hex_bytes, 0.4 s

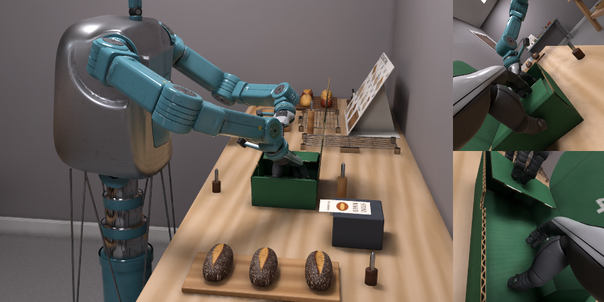R 169 576 1572, 1 100 1, 78 -1 63, 72, tips 15 0 124, 20 89 125, 4 86 124. L 155 513 1725, 2 91 -42, 18 41 89, 59, tips 15 -10 125, 21 -84 126, 4 -84 125. Base. Camera 593, 0 28 96, 100 0 0

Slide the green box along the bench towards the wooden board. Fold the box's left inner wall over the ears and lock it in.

8008008008008008006647FF7D28098098197FB7FF80F80981D7FC87B5706AA83D64E8008008008008008007FF80D80C800800800
